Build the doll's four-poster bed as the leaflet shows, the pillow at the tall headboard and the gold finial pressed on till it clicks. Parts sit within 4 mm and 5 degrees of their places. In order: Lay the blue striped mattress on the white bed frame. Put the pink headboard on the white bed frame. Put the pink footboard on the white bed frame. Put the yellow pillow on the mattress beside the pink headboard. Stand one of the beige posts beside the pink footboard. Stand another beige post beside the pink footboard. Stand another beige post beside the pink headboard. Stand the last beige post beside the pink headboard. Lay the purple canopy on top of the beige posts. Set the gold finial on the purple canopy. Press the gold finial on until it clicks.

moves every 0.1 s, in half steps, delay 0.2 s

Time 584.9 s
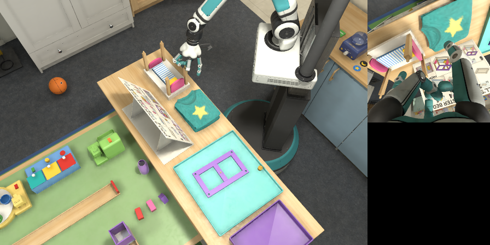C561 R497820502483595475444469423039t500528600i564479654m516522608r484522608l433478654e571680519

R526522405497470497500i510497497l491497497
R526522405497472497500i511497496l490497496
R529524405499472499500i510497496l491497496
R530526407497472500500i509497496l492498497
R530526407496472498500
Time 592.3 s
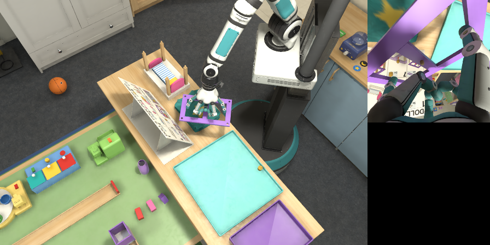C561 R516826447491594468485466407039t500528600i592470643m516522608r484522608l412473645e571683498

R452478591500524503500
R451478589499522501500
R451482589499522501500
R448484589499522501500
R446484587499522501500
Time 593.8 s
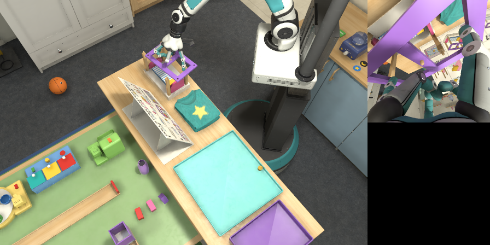C561 R467816520468590472433457439039t500528600i592470643m516522608r484522608l412473645e558688529

R481516524
R494514511501504501500
R500508503
R503500500
hold
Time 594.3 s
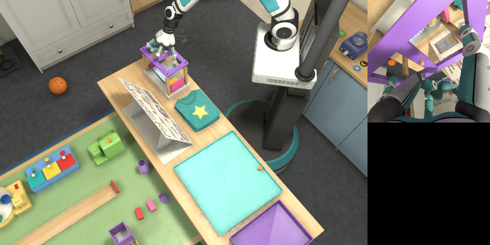C561 R460820528465590473429456445039t500528600i592470643m516522608r484522608l412473645e553692532

hold
hold
R501502501500502497500
R500508503502504496500
R500508503503502497500
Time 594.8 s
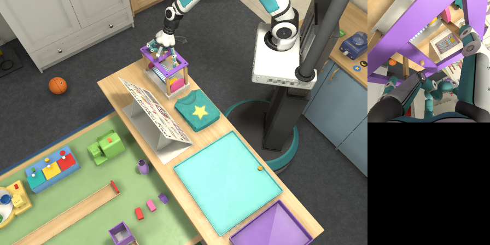C561 R460820528465590474428456446039t500528600i592470643m516522608r484522608l412473645e553692531

R503508503
R504508502
R504508502500502500500
R503508503
R501508501
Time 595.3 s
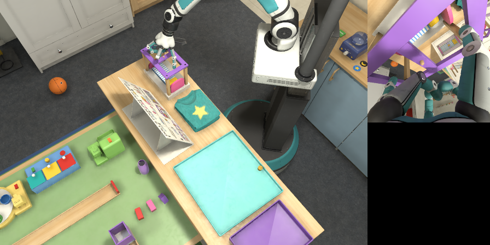C561 R460823528466591475427458446039t500528600i592470643m516522608r484522608l412473645e551693531

R501508501
R504510502
R504506502
hold
hold
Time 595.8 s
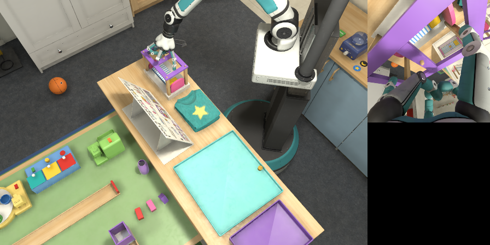C561 R460826528466591476426458446039t500528600i592470643m516522608r484522608l412474645e549695532

Ri492502503l506499501
Ri491503503l506498501
hold
hold
hold
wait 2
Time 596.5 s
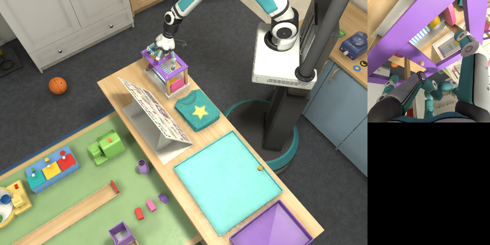C561 R460827528466591476426458447039t500528600i583473646m516522608r484522608l418472646e549695532

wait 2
Ri490503502l509504502
Ri486504504l513506504
Ri486504503l513506503
Ri486504502l513505502
Ri486505502l514505502
Ri486505501l514504501
Ri487505500l514504501
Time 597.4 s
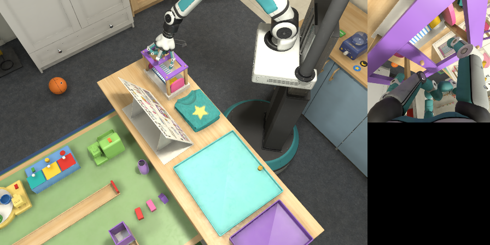C561 R460827528466591476426458447039t500528600i566478650m516522608r484522608l433478649e549695532

Ri486504500l514504500
Ri487504499l513505499
Ri487504498l513505499
Ri487504498l513505498
Ri489504498l512504498
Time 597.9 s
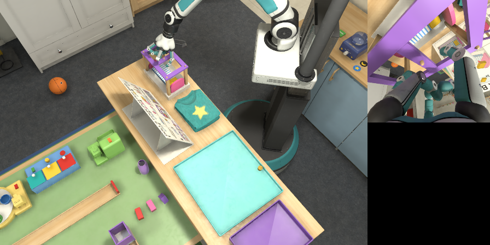C561 R460827528466591476426458447039t500528600i545485650m516522608r484522608l455486650e549695532

R503496500i491503499l511503498
R507480502500496500500i491503499l510503498
R513464499503494500500i491503499l509503498
R522462486508486503500i492503499
R529468469515478505500
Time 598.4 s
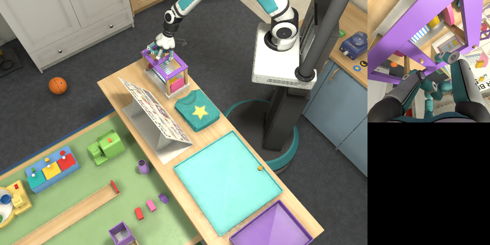C561 R460824528467591475427459445039t500528600i532490648m516522608r484522608l469490648e550694532

R537476454518474505500
R543482446518472505500l501500500
R546486441518472505500
R548490439520470504500
R548494439520470504500
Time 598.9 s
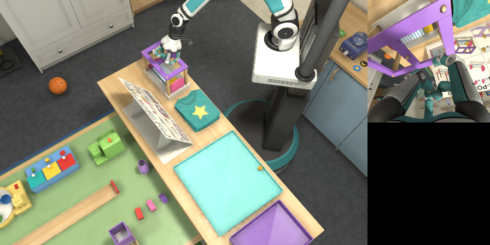C561 R469817517467593482444465425039t500528600i525492647m516522608r484522608l474492646e560686525

R549498438518470505500
R552500438517470504500t500500499
R554500437518468503500
R554502437518468503500
R552504435515470502500t500500501
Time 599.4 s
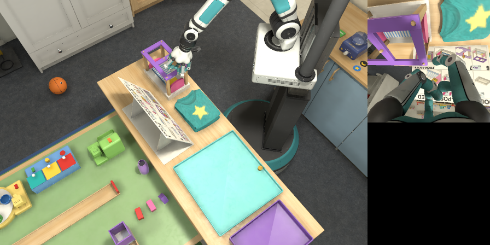C561 R483817500467594490470479407039t500528600i525492647m516522608r484522608l475492647e569681517

R555506435515470502500t500500501
R556508437515468502500
R558510436515466502500
R558510436514468501500
R558512436514468501500
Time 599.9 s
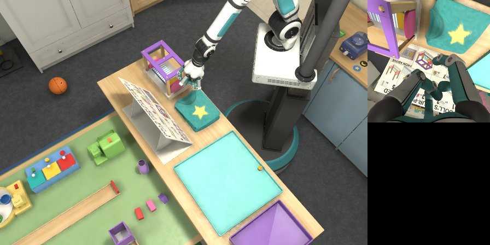C561 R499819480467594495503496400039t500528600i525492647m516522608r484522608l475492647e576679508

R558514436514468501500t500500499
R561516436514468501500
R562516437514466501500
R560518439513466499500t500500501
R560518439511466501500t500500501
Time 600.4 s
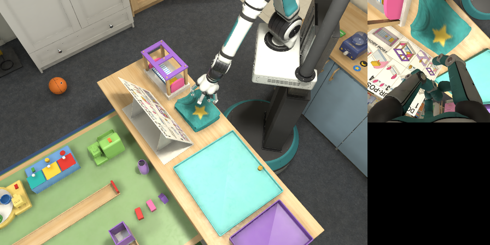C561 R513823463466594499531509405039t500528599i525492647m516522608r484522608l475492647e579679500

R562520437511466501500
R562522437511466501500
R562522437511466501500
R565522440511466501500
R565524440511466501500t500500499
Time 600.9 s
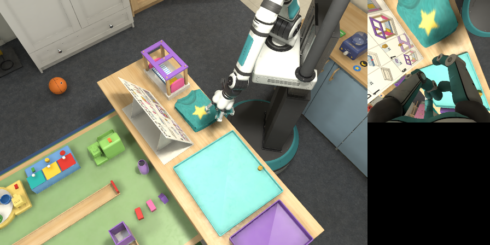C561 R530828445466594499559521422039t500528600i525492647m516522608r484522608l475492647e583682489

R563524442510466502500
R563526442510466502500
R565526440508466501500
R564528443508466501500t500500501
R564530443510466502500
